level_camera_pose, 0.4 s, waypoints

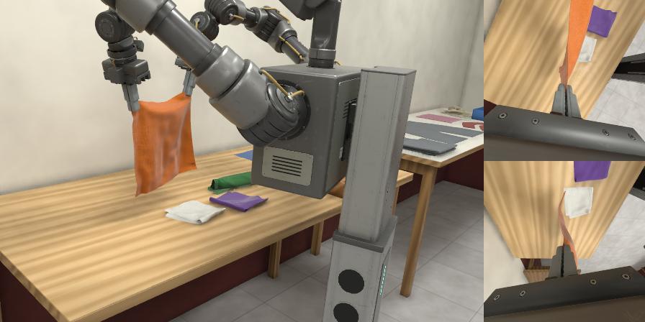R -153 190 1356, -18 93 -33, 90 2 -43, 2. L -266 205 1137, 13 96 25, 88 0 -47, 2. Base. Camera 1346, 2 28 96, 100 -7 0
R462547589482593467590502457002 L434551534513596525588500453002 B500500500

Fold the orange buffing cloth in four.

R462548589483593466589500454000 L433550534511597522589500454000
